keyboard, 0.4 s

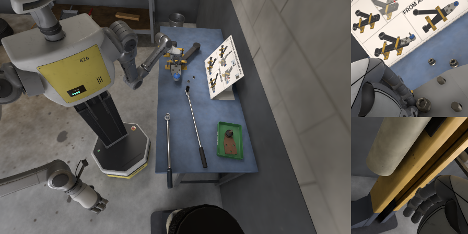R -294 876 57, 0 100 0, 76 0 -65, 43, tips 14 21 134, 25 81 135, 7 80 136, -11 81 131. L 62 929 1027, -1 100 3, -99 -1 -13, 0, tips 19 -51 129, 21 -71 136, 6 -57 131, -11 -45 61. Base. Camera 1025, 6 87 50, 100 -7 0

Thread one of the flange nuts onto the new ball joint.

R> d1 f1 s2 L> d2 r1 s1 e48 index -1 -1 1 ring -1 -2 -2 B 1 0 -0.2
